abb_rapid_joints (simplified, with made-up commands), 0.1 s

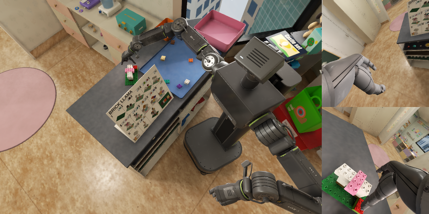R joints 49 93 -72 71 100 -31 0, 422 -680 120, 1 0 -100, 92 -40 1, 59, tips 13 -10 103, 13 87 105, 5 36 67, -8 34 55, -18 33 50. L joints 134 90 -102 134 94 -81 31, 381 299 361, 0 0 -100, -97 26 0, 30, tips 13 -10 104, 12 -69 105, 5 -37 63, -8 -34 55, -17 -32 50. Torso joints 720. Base. Camera 555 240 1157, -16 -42 -89, -89 45 -6
T_ROB_R: MoveAbsJ [48.6,92.6,-72.1,70.9,99.7,-31.0,0.4], v10, fine, tool0;
T_ROB_R: g_MoveTo 58.9;
T_ROB_R: Set_thumb [12.5,-10.1,103.4];
T_ROB_R: Set_index [12.8,86.9,104.5];
T_ROB_R: Set_middle [5.2,36.1,66.7];
T_ROB_R: Set_ring [-8.4,34.0,55.4];
T_ROB_R: Set_little [-18.4,33.1,49.6];
T_ROB_L: MoveAbsJ [133.8,90.1,-101.7,133.8,94.0,-81.0,31.2], v10, fine, tool0;
T_ROB_L: g_MoveTo 30.1;
T_ROB_L: Set_thumb [12.7,-9.9,104.2];
T_ROB_L: Set_index [12.3,-68.6,105.5];
T_ROB_L: Set_middle [5.4,-36.6,62.7];
T_ROB_L: Set_ring [-8.2,-33.6,55.1];
T_ROB_L: Set_little [-17.5,-32.4,50.1];
Set_torso [720.1];
Set_base [0.0,0.0,0.0];

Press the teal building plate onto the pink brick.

T_ROB_R: MoveAbsJ [48.6,92.9,-72.1,71.1,100.0,-31.0,0.0], v20, fine, tool0;
T_ROB_R: g_MoveTo 59.9;
T_ROB_R: Set_thumb [12.5,-10.3,103.5];
T_ROB_R: Set_index [12.6,86.7,104.5];
T_ROB_R: Set_middle [5.2,36.5,62.8];
T_ROB_R: Set_ring [-8.5,34.0,54.9];
T_ROB_R: Set_little [-18.2,33.1,49.7];
T_ROB_L: g_MoveTo 30.2;
T_ROB_L: Set_thumb [12.1,-9.9,104.9];
T_ROB_L: Set_index [12.4,-68.7,105.5];
T_ROB_L: Set_middle [5.4,-36.6,62.8];
T_ROB_L: Set_ring [-8.2,-33.7,54.5];
T_ROB_L: Set_little [-17.2,-32.5,50.2];
Set_base [-0.1,0.0,0.0];
